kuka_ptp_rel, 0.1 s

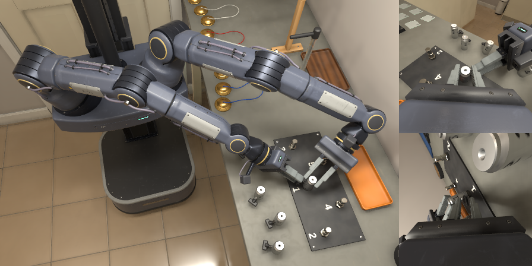R joints -55 96 -7 34 142 -7 135, 527 466 45, 53 69 -49, -43 -28 -86, 20. L joints 34 63 -47 39 77 102 56, 553 502 73, 39 -73 -56, -88 -47 0, 27. Torso joints 528. Camera 813 110 976, -48 11 -87, 25 97 -2

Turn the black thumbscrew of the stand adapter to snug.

R: PTP_REL {A1 -0.48, A2 -0.78, A3 -1.09, A4 1.56, A5 0.23, A6 0.82, A7 0.87}
L: GRIP(0.1)
